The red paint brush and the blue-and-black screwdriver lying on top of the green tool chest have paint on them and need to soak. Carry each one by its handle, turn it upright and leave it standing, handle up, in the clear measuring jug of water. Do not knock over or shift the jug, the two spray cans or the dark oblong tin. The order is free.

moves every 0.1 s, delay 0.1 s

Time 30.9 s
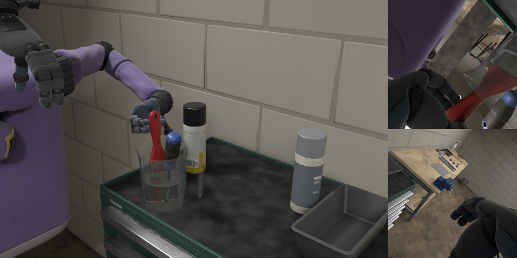C522 R441547401500600500572501430083t517489604i526592607m507592607e367519368 L476595484545485412589500546028t516484606i526440607m507440607e426571580

L498498500t501512500i500486500m500484500
Lt500508500m500489500
Lt500502500
L498496501t500504500i500495500m500495500
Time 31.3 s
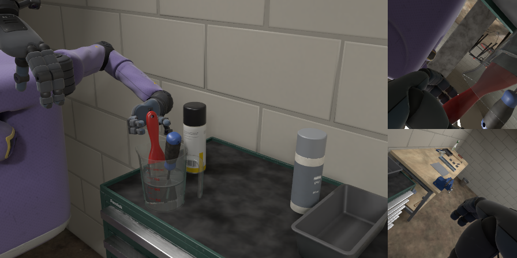C522 R441547401499600500572501430083t517489604i526592607m507592607e367519368 L476595484545485412589500546054t517495606i526426607m507426607e426571580

L496484504t500514499i500484500m500485500
L494470508t500515499i500484500m500485500
L494461511m500488500
L495458511
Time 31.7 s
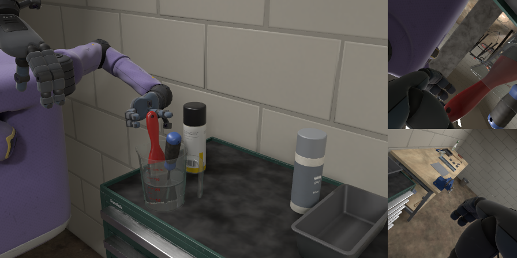C522 R441547401499600500572501430083t517489604i526592607m507592607e367519368 L475589486545485412589500546077t517506605i526413607m507413607e423569581

L501454510e487493502
L506452510
L509453509
L510456508
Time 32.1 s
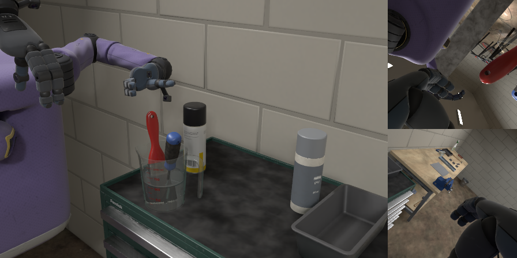C522 R441547401500600500572501430083t517489604i526592607m507592607e367518368 L476569491545486412589500546083t517511604i526409607m507409607e417564581

L508463506
L505471505
L502483503
hold
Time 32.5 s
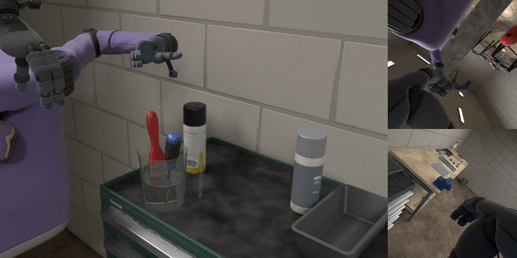C522 R441547401499600500572501430083t517489604i526592607m507592607e367519368 L481554494545486412589500546083t517511604i526409607m507409607e419561581

hold
hold
hold
hold
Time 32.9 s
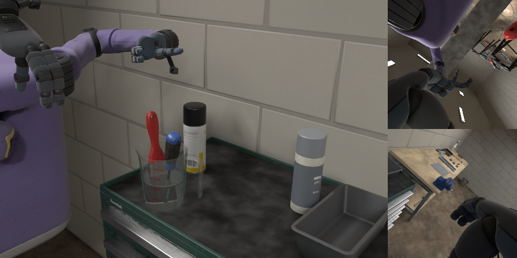C522 R441547401499600500572501430083t517489604i526592607m507592607e367518368 L481552494545485412589500546083t517511604i526409607m507409607e419560581

hold
L499499500
hold
hold
